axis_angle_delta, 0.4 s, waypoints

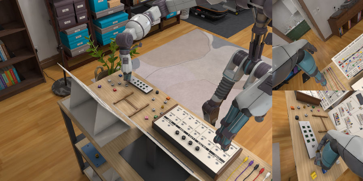R 633 -361 22, -12 -16 -98, 55 81 -20, 2, tips 23 40 132, 27 72 136, 9 54 89. L 771 487 483, 0 0 -100, -100 0 0, 119, tips 22 14 152, 30 -130 154, 6 -130 154. Base. Camera 1186 669 936, -38 -65 -66, -86 52 -1

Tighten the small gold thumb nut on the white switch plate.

right position: -0.3 -0.1 -0.1; rotation: 0.00 -0.01 -1.00 30.8; gripper: 0.0; thumb: 0.2 0.7 -0.2; index: 0.1 -0.7 -0.3; middle: 0.0 0.0 -0.6
left position: 0.0 0.0 0.0; rotation: 0.73 0.63 0.26 0.1
base: 0.0 0.1 0.0
